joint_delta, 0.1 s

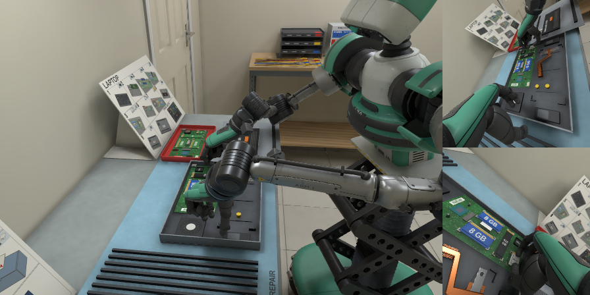R joints 58 21 -54 109 15 -103 67, 538 -42 834, 2 0 -100, 97 -22 2, 6, tips 18 32 107, 18 61 108, 6 45 62, -10 42 56, -22 42 51. L joints 97 62 -85 87 113 -63 -45, 572 254 879, -2 0 -100, -44 90 1, 46, tips 15 -16 125, 24 -77 126, 6 -78 125, -10 -40 66, -22 -39 60. Torso joints 176. Base. Camera 606 769 1330, -9 -88 -47, -99 11 -2

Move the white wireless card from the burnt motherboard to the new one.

R497504500498501509496494t501505497i501493497m500499500r500500500l500500500 L500500500500500500500501t500500500i500500500m500500500r501500500l501500500 B500500500
